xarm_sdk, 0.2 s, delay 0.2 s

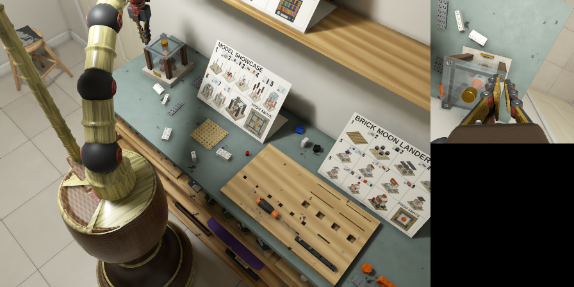R 525 574 211, 1 0 -100, -57 82 -1, 8. Base. Camera -65 -753 1298, 35 47 -81, 79 -61 -1
arm.set_servo_cartesian([524.7, 573.9, 211.3, -179.7, 0.6, -145.5])
arm.set_gripper_position(49)
base.move(0.0, 0.0, 0.0)

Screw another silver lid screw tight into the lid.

arm.set_servo_cartesian([525.3, 570.6, 211.4, -179.7, 0.7, -145.5])
arm.set_gripper_position(1)
